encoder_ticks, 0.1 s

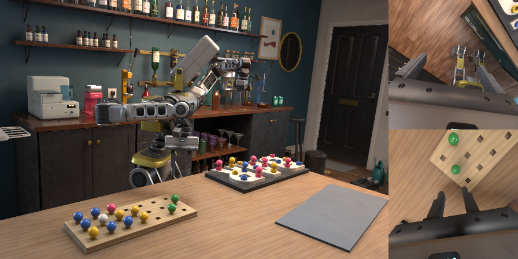R joints 85 110 -76 116 -96 94 74, 268 -536 114, 8 -20 -98, -93 -37 0, 37. L joints -16 126 48 115 -47 97 -132, 314 254 284, 0 0 -100, 0 -100 0, 110. Torso joints 372. Base. Camera 619 -1512 473, -30 93 -20, 95 31 6
3019,3301,1181,3371,952,3123,2888,37,1871,3480,2596,3353,1518,3157,545,110,372,0,0,2048

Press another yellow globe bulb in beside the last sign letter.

3032,3336,1159,3289,932,3098,2789,37,1871,3480,2595,3355,1516,3155,546,110,373,0,0,2048
